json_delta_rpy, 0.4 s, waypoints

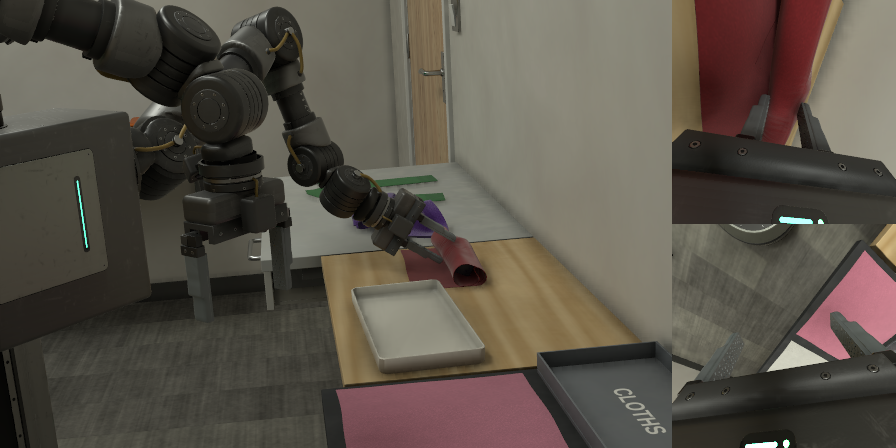R 453 60 202, 0 0 -100, 0 100 0, 110. L 227 764 40, 60 57 -57, 41 39 82, 37. Base. Camera 1195 -618 532, -64 73 -25, 76 65 -7

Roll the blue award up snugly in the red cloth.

{"right": {"position": {"x": 0.0, "y": -0.6, "z": 0.0}, "rotation": {"roll": 0.1, "pitch": 0.0, "yaw": 0.0}}, "left": {"position": {"x": -22.7, "y": -22.3, "z": 15.4}, "rotation": {"roll": -13.7, "pitch": 13.9, "yaw": -1.7}}, "base": {"forward": -0.1, "left": 0.0, "turn_left": 0.0}}
